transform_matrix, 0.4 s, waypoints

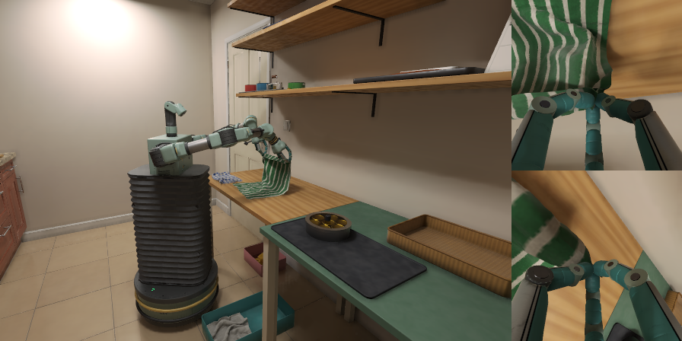R 734 65 221, 60 24 -76, 66 -69 31, 2, tips 0 -13 142, 7 -1 146, -7 -2 145. L 565 299 218, 36 5 -93, -70 67 -23, 2, tips 0 6 146, 10 -6 141, -5 -9 146. Base. Camera 632 -1552 546, -6 97 -24, 100 7 1
right matrix: 0.448 0.661 0.602 0.734 0.687 -0.685 0.241 0.065 0.572 0.306 -0.761 0.221; gripper: 0.002; thumb: 0.000 -0.013 0.142; index: 0.007 -0.001 0.146; middle: -0.007 -0.002 0.145
left matrix: -0.613 -0.705 0.357 0.565 -0.741 0.670 0.049 0.299 -0.274 -0.234 -0.933 0.218; gripper: 0.002; thumb: 0.000 0.006 0.146; index: 0.010 -0.006 0.141; middle: -0.005 -0.009 0.146
base: 0.000 0.000 0.000

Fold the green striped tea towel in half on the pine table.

right matrix: 0.441 0.658 0.611 0.744 0.681 -0.688 0.250 0.073 0.585 0.306 -0.751 0.207; gripper: 0.017; thumb: 0.000 -0.001 0.135; index: -0.022 -0.013 0.123; middle: 0.020 -0.011 0.123
left matrix: -0.618 -0.712 0.334 0.575 -0.742 0.669 0.053 0.306 -0.261 -0.215 -0.941 0.204; gripper: 0.015; thumb: 0.000 -0.016 0.131; index: -0.006 0.003 0.131; middle: 0.021 0.012 0.122
